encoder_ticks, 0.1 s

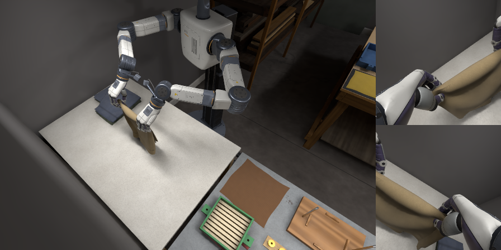R joints 91 9 -88 77 58 -71 65, 646 77 265, 1 6 -100, 99 16 2, 3, tips 15 42 122, 18 61 125, 3 60 126, -12 54 122, -28 55 110. L joints 82 60 -76 105 60 -69 60, 613 277 265, 5 -13 -99, -99 -16 -3, 3, tips 19 -42 123, 25 -60 125, 4 -59 126, -12 -54 120, -28 -55 109. Torso joints 737. Base. Camera 792 897 1061, -35 -50 -80, -81 59 -2
3087,2147,1042,2929,2712,1237,2793,3,15,42,122,18,61,125,3,60,126,-12,54,122,-28,55,110,2978,2726,1178,3238,2728,1262,2728,3,19,-42,123,25,-60,125,4,-59,126,-12,-54,120,-28,-55,109,737,0,0,2048

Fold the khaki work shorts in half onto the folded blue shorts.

3082,2149,1036,2932,2707,1243,2798,0,20,72,106,20,40,117,4,47,120,-12,54,122,-28,55,110,2976,2727,1167,3239,2722,1272,2733,0,20,-73,106,20,-39,116,4,-48,121,-12,-53,120,-27,-55,109,762,0,0,2048
